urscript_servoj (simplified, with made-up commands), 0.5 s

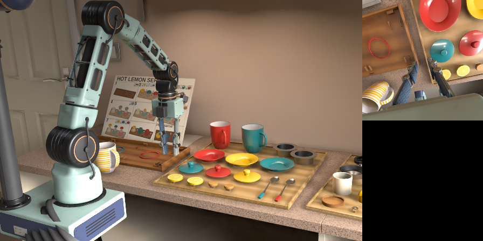R joints 10 20 8 110 -3 51 -1, 474 -24 882, 0 1 -100, 2 -100 -1, 32. Torso joints 258. Base. Camera -829 -866 1411, 82 50 -27, 50 -86 -6
servoj([0.1744, 0.3510, 0.1396, 1.9170, -0.0538, 0.8820, -0.0241])
rq_move(195)
set_torso([0.258])
set_base([0.000, 0.000, 0.0000])

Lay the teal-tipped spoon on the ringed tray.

servoj([0.4098, 0.3705, 0.0899, 1.8772, -0.0459, 0.8993, -0.3209])
rq_move(190)
